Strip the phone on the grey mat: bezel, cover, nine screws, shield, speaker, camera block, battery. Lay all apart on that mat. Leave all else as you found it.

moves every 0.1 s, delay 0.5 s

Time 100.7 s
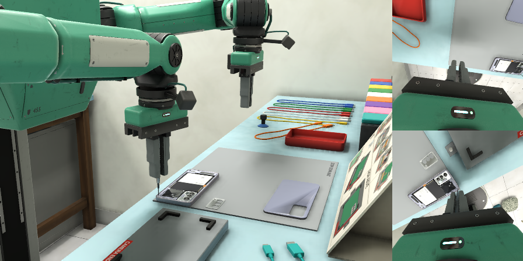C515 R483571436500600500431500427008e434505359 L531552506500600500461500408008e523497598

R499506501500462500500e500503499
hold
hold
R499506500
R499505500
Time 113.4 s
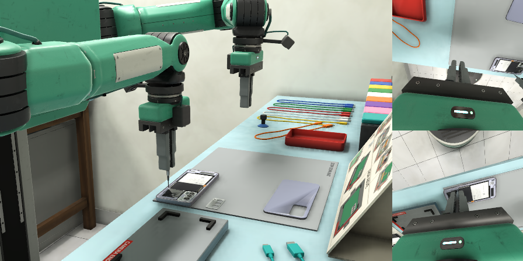C515 R486571447501600500536499593008e442517365 L530552506500600500461500408008e524497597

R500509499500438500500
R500507499500438500500
R500507500500439500500
R500507500500439500500
R500507500500439500500e501497501
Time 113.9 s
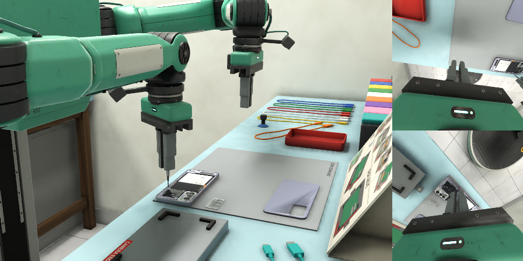C515 R486571446500600500434500575008e443515365 L531552506500600500461500408008e524498597

R500507500500438500500
R500507501500438500500
R499507501499439500500
R499507501500439500500
R499507501500438500500
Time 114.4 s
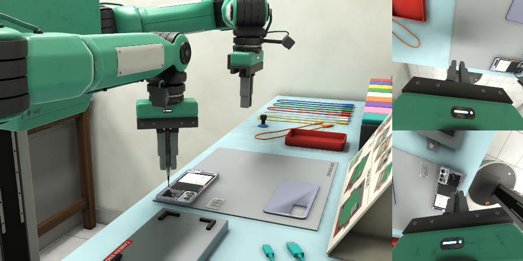C515 R487571446500600500403500477008e443513365 L531552506500600500461500408008e523498598

R499507501500438500500
R499507501500439500500e502499502
R498507501500439500500e501497501
R498507501500442500500
R498507500500462500500
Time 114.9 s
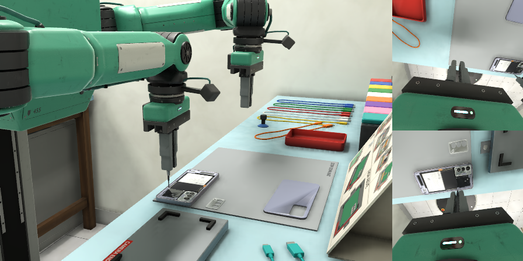C515 R487571446500600500476500403008e443511365 L531552506500600500461500408008e523497598

hold
R499507500500497500500
hold
R499506500
R499501500
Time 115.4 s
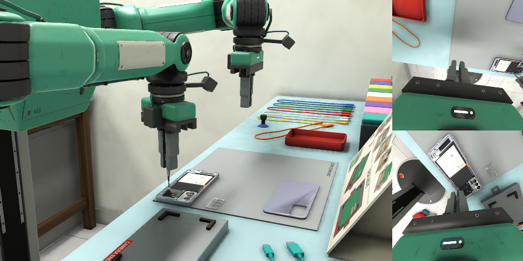C515 R487571447500600500571500430008e443509365 L531552506500600500461500408008e523497598

R499496500500504500500
R499495500500524500500
R499496500500546500500
R499498500500558500500
R499498499501560500500
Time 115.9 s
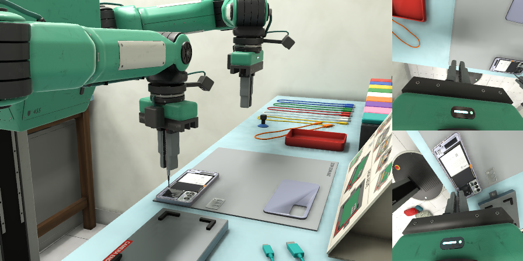C515 R487571447500600500575500434008e444509365 L531552506500600500461500408008e523498598

R499498499501560500500e499499499
R499498499500561500500
R499498499500561500500
R498499499500560500500
R498499499500560500500
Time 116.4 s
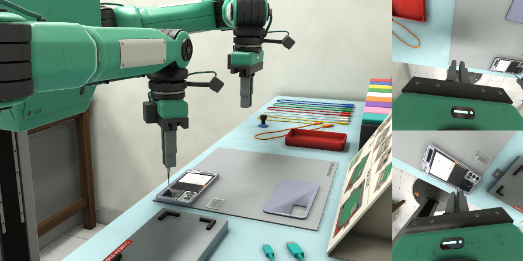C515 R487569447500600500520500402008e444510365 L531552506500600500461500408008e523497598

R498499500500561500500e500499499
R498499500500561500500
R498498500500561499500
R498499500500561499500
R498500501501560500500
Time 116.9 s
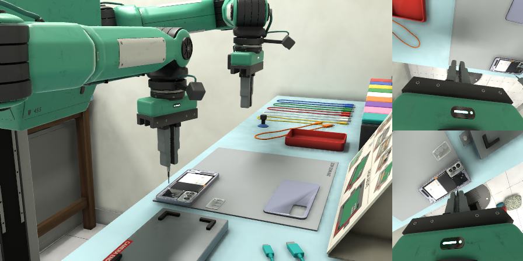C515 R487569446500600500423500437008e443510365 L531552506499600500461500408008e523497598

R498500501501560500500e500500500
R499499501500561500500
R499499501500561500500
R499499501500561500500
R499499501500561500500
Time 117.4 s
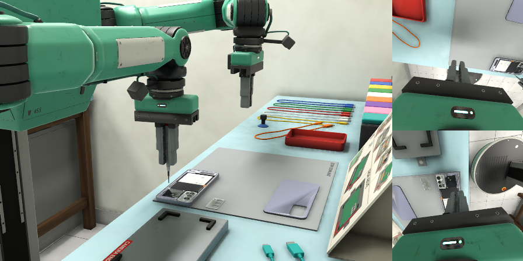C515 R486568446500600500408500540008e443510365 L531552506499600500461500408008e523497598

R499499501500560500500e502500502
R499500501500560500500
R500500501500561500500
R500499501500561500500
R500499500500561500500e501502501
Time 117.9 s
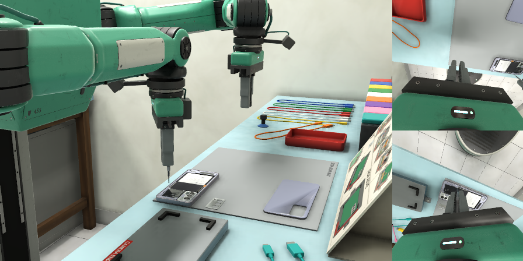C515 R486568447500600500493500600008e443511365 L531552506499600500461500408008e523497598

R500500500500560500500
R500500500500557500500
R499500500500537500500
R499499500e501498501
R499499500500502500500
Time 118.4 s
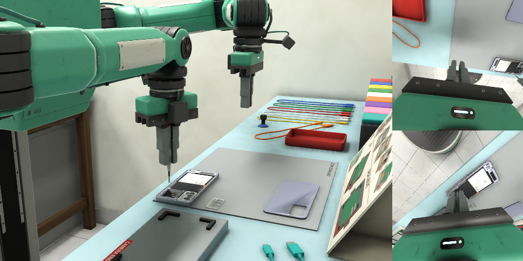C515 R487568447500600500585500553008e443512365 L531552506499600500461500408008e523497598

hold
hold
hold
hold
R498502500
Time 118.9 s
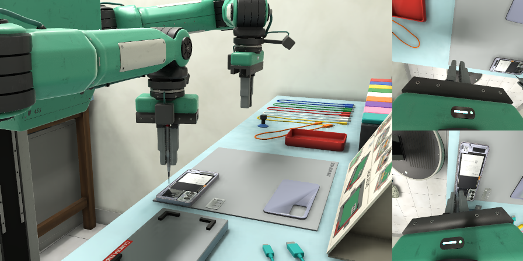C515 R487568447500600500600500491008e444512365 L531552506499600500461500408008e523497598

R498504500
R499505500
R499505500
R499505500
R498505500500496500500
R498506500500476500500
R498506500500454500500
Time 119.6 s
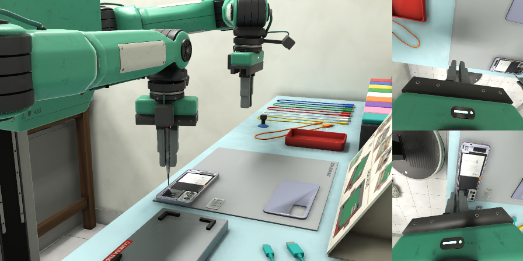C515 R486570447500600500600500491008e444512365 L531552506499600500461500408008e523498598

R498506500500442500500e499500499
R498506500500439501500e499498498
R498506499500439501500e499501499
R498506499500439500500e499503500
R498506499500439500500e498501498
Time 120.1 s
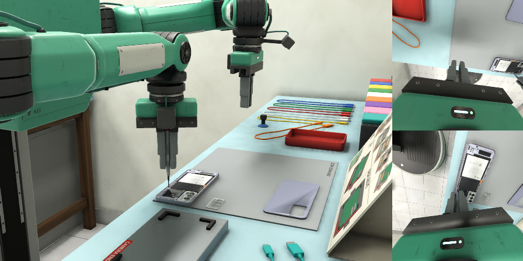C515 R486571447500600500599500513008e443513365 L531552506500600500461500408008e523497598

R498506499500438500500e499499499
R499506499500438501500
R499506499500439501500
R499506500500439501500
R499506500500438500500
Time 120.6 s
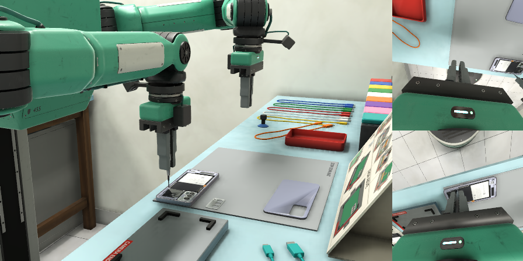C515 R486571447500600500536500593008e443512365 L531552506500600500461500408008e523497598

R499506500500438500500e500501500
R499506500501439501500e500498499
R499506500500439501500
R499506500500439501500
R499506500500438500500
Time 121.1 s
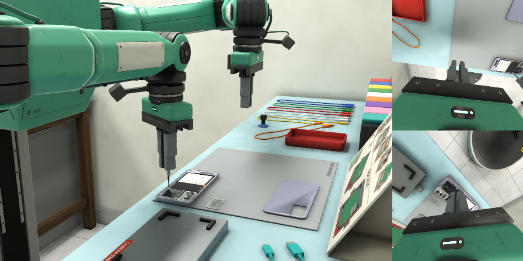C515 R486571446500600499434501575008e443510365 L531552506500600500461500408008e523497598

R499506500500438501500
R499506501500439501500e502501502
R499506501500439501500e502500502
R499506501500439501500e502501502
R499506501500438500500e501502501
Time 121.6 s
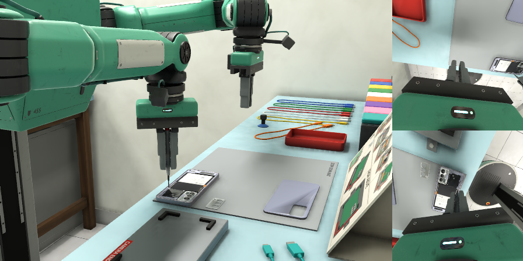C515 R486571446501600499401500488008e443509365 L531552506500600500461500408008e523498598

R498506501500438500500e500503500
R498506501500439500500e501502501
R498506501500439501500e502502502
R498506501500442501500e502502502
R498506501500462500500
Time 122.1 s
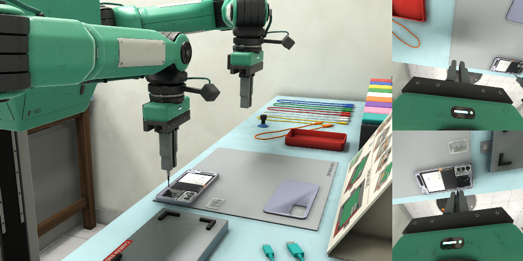C515 R487571446500600500475500403008e443508365 L531552506500600500461500408008e523498598

hold
hold
hold
R499500500
R499495500500503501500
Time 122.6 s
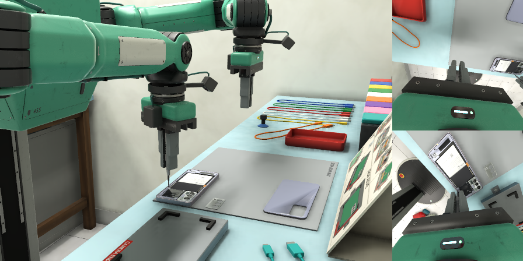C515 R487571447500600500565500424008e444507365 L531552506500600500461500408008e523497598

R499494500500524500500
R499495500500546500500
R499498500501558500500
R500499499501560500500e499499499
R500498499500560500500
R499498499500560500500
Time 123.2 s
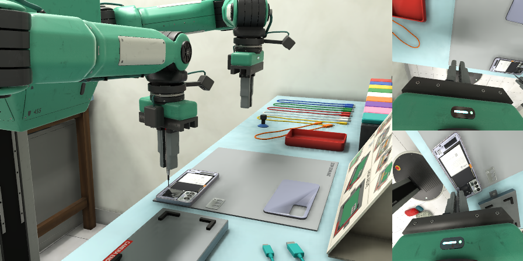C515 R487570447500600500574500432008e444506365 L531553506499600500461500408008e523498598

R498499500500561500500
R498498500500561500500e500499500
R498498500500560500500
R498499500500560500500
R498499500500561500500
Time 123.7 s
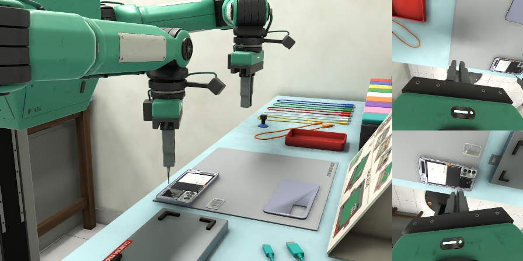C515 R487569446500600500487500401008e444506365 L531552506500600500461500408008e523497598

R499499499500561499500e499500499
R499499500500560499500
R498499500500560500500e500499500
R498499501500561500500
R499499501500561500500
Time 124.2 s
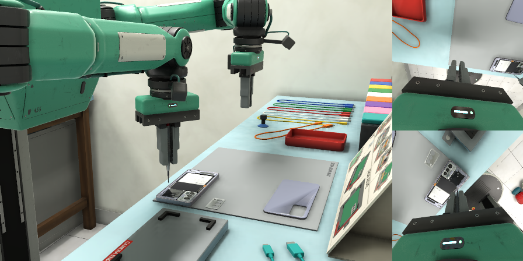C515 R487568446500600500406500465008e443506365 L531552506499600500461500408008e523497598

R499500501500561500500e500501499
R498500501500561500500
R498499501500560500500
R499499501500560499500e501500501
R500500500500561500500
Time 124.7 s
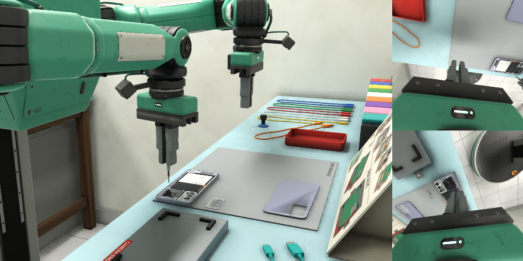C515 R486568446500600500426500567008e443506365 L531552506499600500461500408008e523497598

R500499501500561500500
R500499501500560500500e502500502
R500499501500560500500
R499499500500561500500
R499499500500557500500
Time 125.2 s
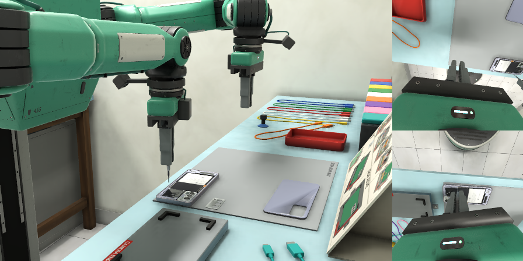C515 R486568447500600500524500597008e443506365 L531552506499600500461500408008e523497598

R499500500500536500500e501499501
R500500500500514500500
hold
R499499500
hold
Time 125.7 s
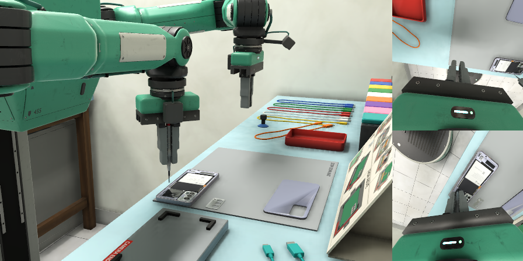C515 R487568447500600500597500523008e444506365 L531552506499600500461500408008e523497598

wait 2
R499502500500501499500
R498505500
R498506500
R499505500
R499505500
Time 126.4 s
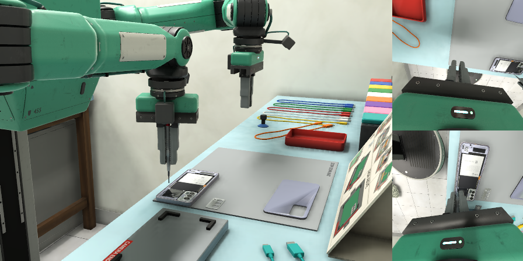C515 R487568447500600500600500491008e444506366 L531552506499600500461500408008e523497598

R498505500500496500500
R498506499500476500500
R498506499500454501500
R498506499500441501500e500500500
R498506499500439501500
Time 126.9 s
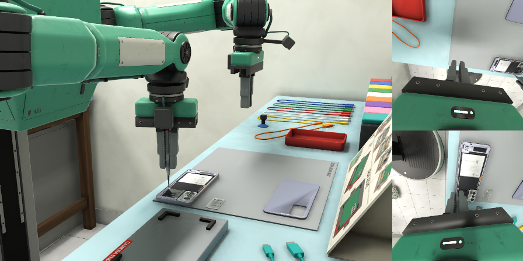C515 R486570447500600500600500490008e444507365 L531552506499600500461500408008e523497598

R498506499500439500500
R498506499500439500500
R498506499500438500500
R498506499500438500500e499501499
R499506499500439500500
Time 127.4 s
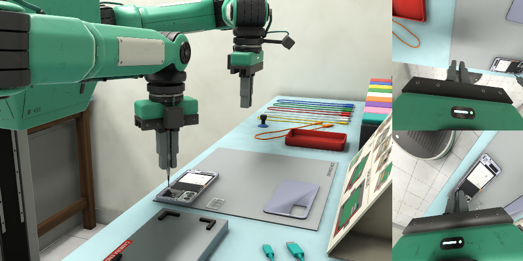C515 R486571447500600500585500553008e444507365 L531552506500600500461500408008e523497598

R499506499500439500500
R499506499500438500500
R499506499500438500500e499501499
R499506500500439500500e500500500
R499506500500439501500e502501502
